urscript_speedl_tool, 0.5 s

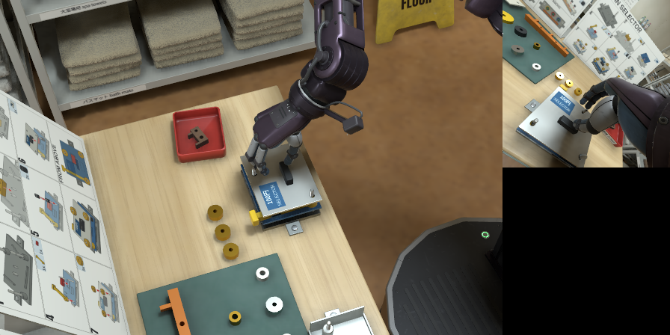R 9 981 715, -4 100 -2, -94 -5 -33, 28, tips 13 18 105, 20 59 105, 6 59 106, -8 34 55, -18 33 49. Base. Camera 1923, -2 81 58, 100 3 0

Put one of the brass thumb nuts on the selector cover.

speedl(in_tool([0.003, 0.186, 0.057, 0.08, 0.00, -0.12]), a=5)
rq_move(175)
set_thumb([0.000, 0.002, -0.001])
set_index([0.000, 0.000, 0.000])
set_middle([0.000, -0.002, 0.000])
set_ring([0.000, 0.000, 0.000])
set_little([0.000, 0.000, 0.000])
set_base([0.000, 0.000, 0.000])
